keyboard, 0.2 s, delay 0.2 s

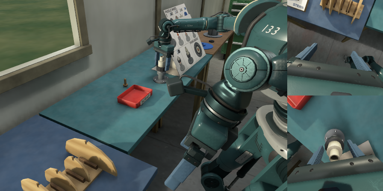R 94 452 1082, -7 100 -3, -57 -2 82, 76. L 70 317 295, -41 91 4, 37 13 92, 110. Base. Camera 538, 0 51 86, 100 1 0

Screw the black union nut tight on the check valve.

R> f2 q3 x28
